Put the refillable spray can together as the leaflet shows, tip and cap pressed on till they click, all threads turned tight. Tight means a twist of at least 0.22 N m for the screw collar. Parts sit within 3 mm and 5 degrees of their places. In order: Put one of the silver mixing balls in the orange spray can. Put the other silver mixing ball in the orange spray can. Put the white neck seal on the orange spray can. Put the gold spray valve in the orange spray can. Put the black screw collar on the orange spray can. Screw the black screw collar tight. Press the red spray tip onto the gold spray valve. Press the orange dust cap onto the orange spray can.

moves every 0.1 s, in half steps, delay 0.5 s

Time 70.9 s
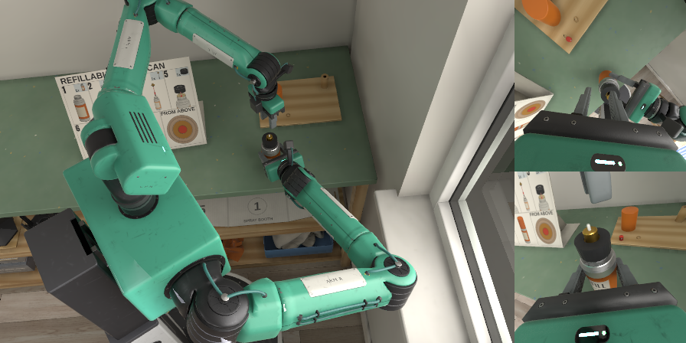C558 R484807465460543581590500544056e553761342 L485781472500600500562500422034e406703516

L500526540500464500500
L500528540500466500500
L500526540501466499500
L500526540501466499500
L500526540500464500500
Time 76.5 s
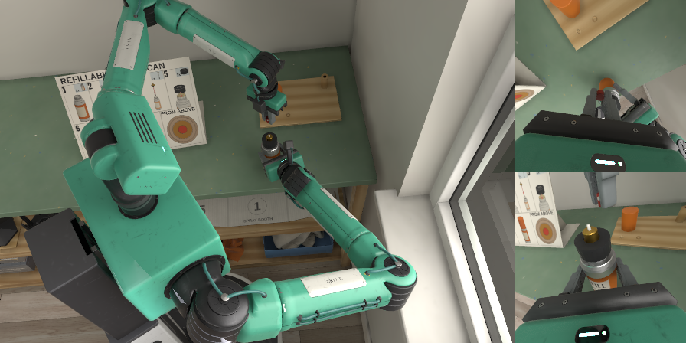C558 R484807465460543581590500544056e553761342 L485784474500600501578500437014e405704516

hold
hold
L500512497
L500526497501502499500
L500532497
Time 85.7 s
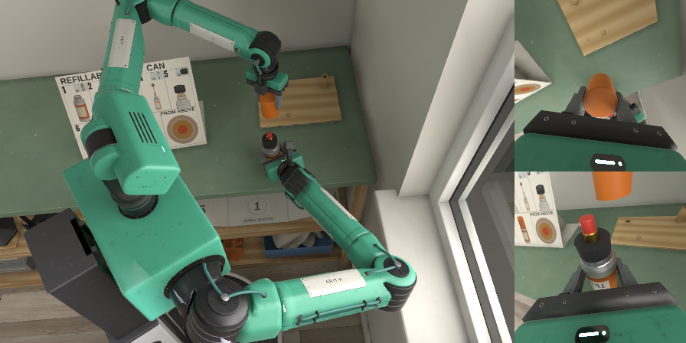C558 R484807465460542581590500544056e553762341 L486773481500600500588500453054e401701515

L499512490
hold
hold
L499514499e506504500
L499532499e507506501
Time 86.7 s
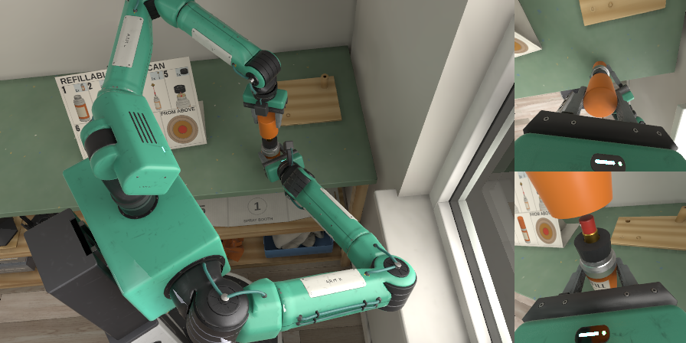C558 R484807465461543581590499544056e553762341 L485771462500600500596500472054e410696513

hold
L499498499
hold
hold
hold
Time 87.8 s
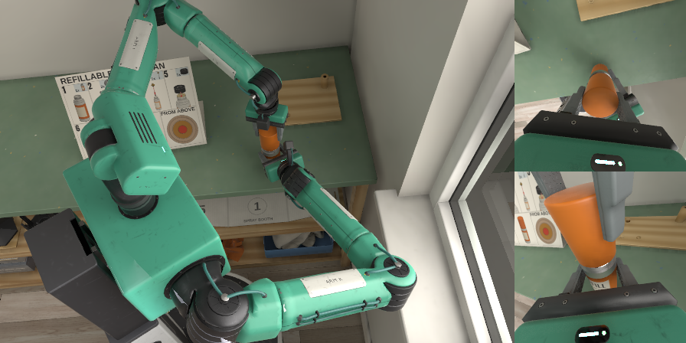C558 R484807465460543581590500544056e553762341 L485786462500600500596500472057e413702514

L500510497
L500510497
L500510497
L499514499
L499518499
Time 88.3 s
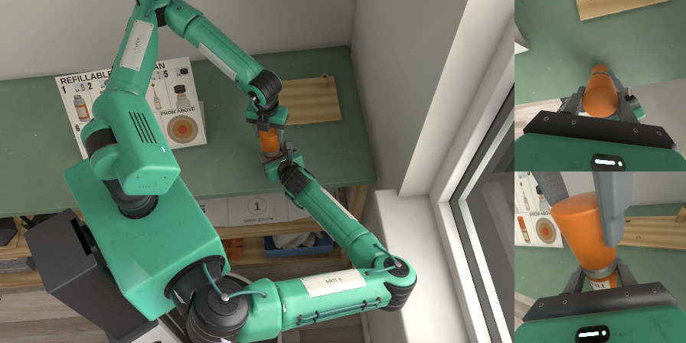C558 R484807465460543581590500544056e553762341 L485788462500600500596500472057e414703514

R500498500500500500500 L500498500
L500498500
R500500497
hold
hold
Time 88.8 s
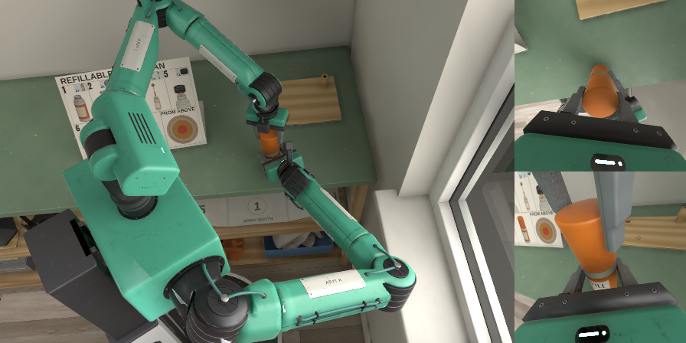C558 R484807465461542582590499544056e553762341 L485789462500600500596500472057e414704514

hold
R500500497500500500533 L499498499500500500517
hold
hold
L499498496
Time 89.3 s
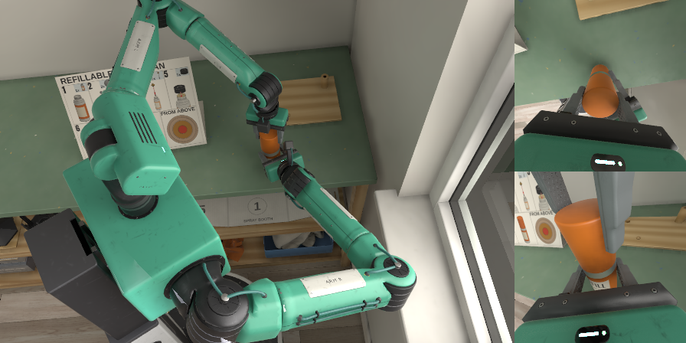C558 R484807465461542582590499544056e553762342 L485789462500600500596500472057e414705514

R499496496 L499496496
R502492487 L500478497
R509486475 L500454497
R517476458 L493424501
R525468442 L484402507e458460500
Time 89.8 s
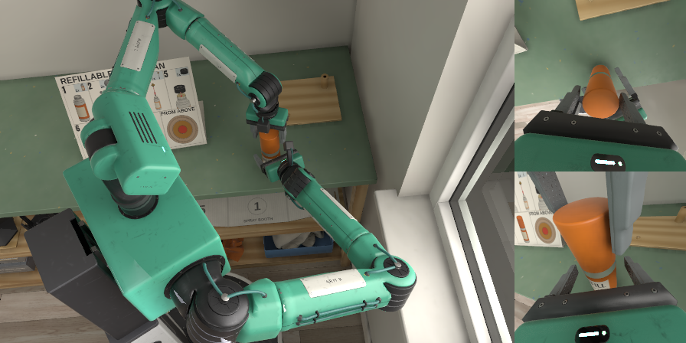C558 R485807465461543582590499544089e553762341 L485789462500600500596500472074e414705515

R525458439 L463406525e431468504
R520452446 L440426542500500500500e407490508
R513456462 L436452546e409506508
R507466476 L449470539
R504480487 L471484522
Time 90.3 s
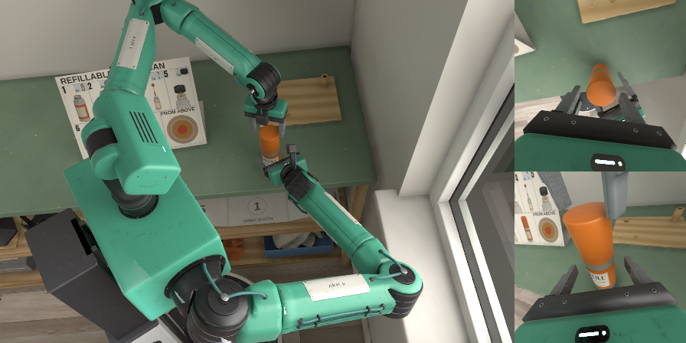C558 R487804459461543582590499544089e555760337 L484778463500600500596500472074e411701514

hold
L500498497
hold
hold
hold
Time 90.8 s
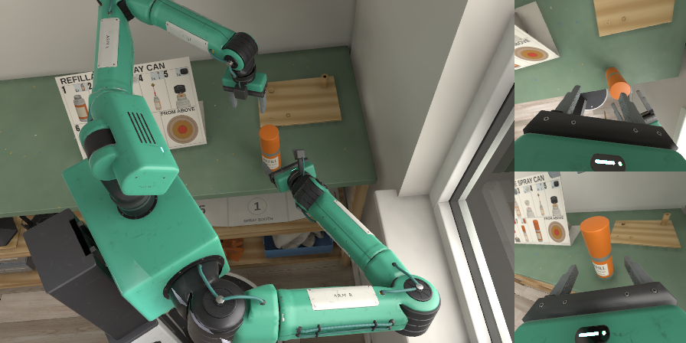C558 R492794449461543582590499544089e560750325 L471763472501600499596499472074e390698515

hold
R497500500 L499498499
hold
hold
hold
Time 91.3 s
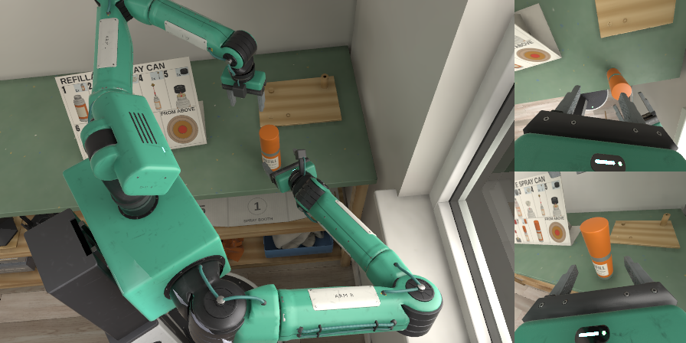C558 R492794449461543582590499544089e560749325 L471763473500600500596500472074e388699515

hold
hold
hold
hold
hold
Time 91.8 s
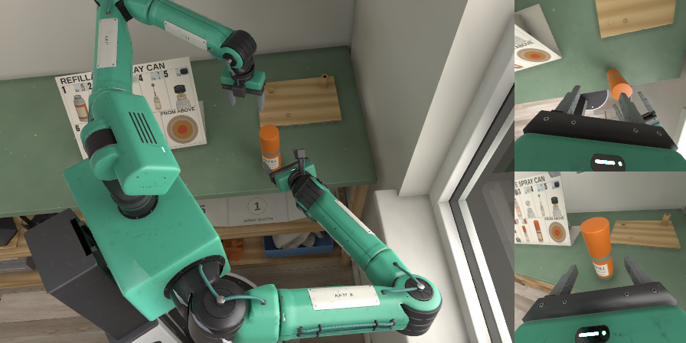C558 R492794449461543582590499544089e560749325 L471763473500600500596500472074e388699515

hold
hold
hold
hold
hold
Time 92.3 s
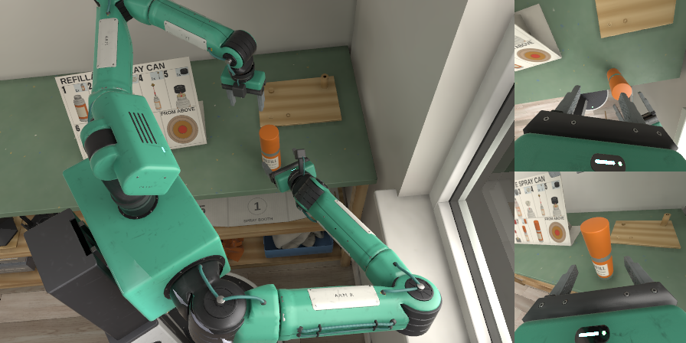C558 R492794449461543582590499544089e560749325 L471763473500600500596500472074e388699515

done
